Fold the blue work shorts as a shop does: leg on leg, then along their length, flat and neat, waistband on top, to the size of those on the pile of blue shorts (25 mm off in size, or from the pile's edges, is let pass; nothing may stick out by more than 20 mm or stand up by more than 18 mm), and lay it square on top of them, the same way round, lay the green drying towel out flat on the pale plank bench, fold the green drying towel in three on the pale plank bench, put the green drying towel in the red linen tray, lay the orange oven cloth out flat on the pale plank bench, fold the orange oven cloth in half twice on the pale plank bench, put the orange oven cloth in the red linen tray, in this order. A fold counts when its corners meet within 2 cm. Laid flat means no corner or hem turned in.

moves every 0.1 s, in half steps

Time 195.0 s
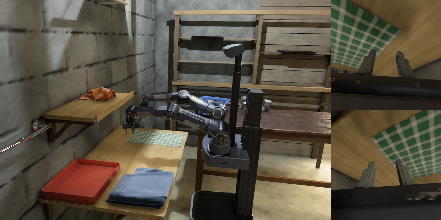C516 R445678763474588461582500443039e539622786 L435678709488588545404500473040e514617651

hold
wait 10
R499504496 L502504506
R495512491500500500496 L500512513500500500495
R492522483 L498522520
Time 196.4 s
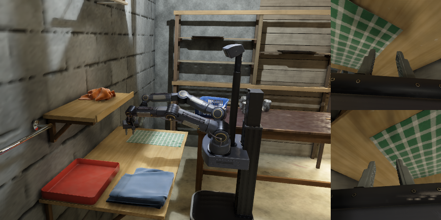C516 R444680762474588461583500443039e538623785 L434680710488588545404500473038e513618652

R489528483500500500493 L499530521500500500492
R490532485 L499532518
R493534488 L500536516
R498536491 L499534508
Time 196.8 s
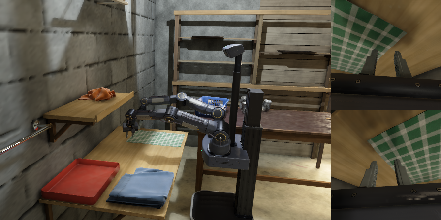C516 R442687759474588461583500444032e536627783 L434687714488588545404500473032e512623655

R500536497 L502536503
R503530500 L503530498
R503520500 L502522499
R503510498 L502510499
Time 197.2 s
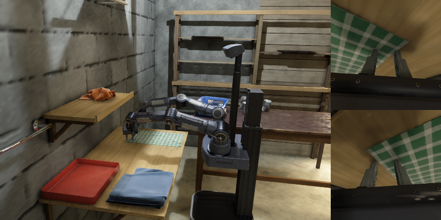C516 R442692759473588461583500443032e535630783 L434692714487588546404500473032e511626656

R503506498500500500497 L504506499500500500497
hold
hold
L503506500499500498509
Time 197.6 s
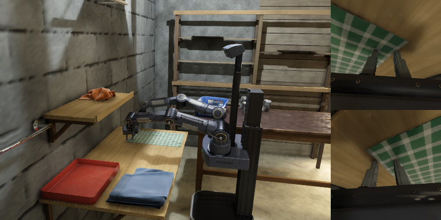C516 R442692759473588461582500443030e535630783 L434692714487588546404500473029e511626655

hold
hold
hold
hold
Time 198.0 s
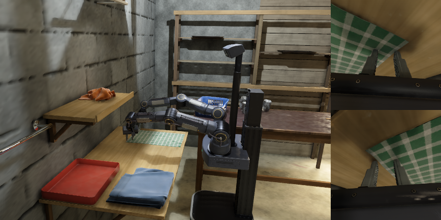C516 R442692759473588461582500443030e535630783 L433692714487588545404500473030e511627656

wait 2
R506506498502500499496 L506506498500500500495
R508506497502500499490 L507506499500500500490
R509506495 L508506501
R509506495499500498490 L511506501499500498490
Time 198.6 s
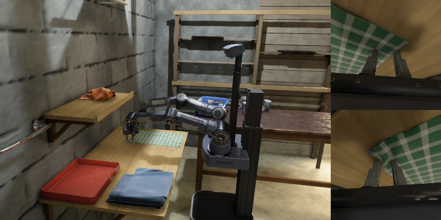C516 R442692759473588462582501443020e536629784 L434692714487588546404499473029e512625655

R508506497499500498495 L511506501499500498490
R508506497499500498490 L510506500499500498490
R509506495502500499495 L510506500
R509506495502500499497 L510506500499500498490
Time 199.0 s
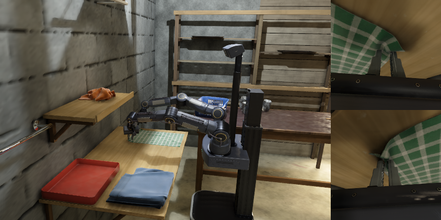C516 R443692758473588461582500443008e537628785 L435692715487588546404500473011e512624654

R509506495 L510506500499500498496
R509506495 L510506500499502498494
R509506495 L511506501
hold
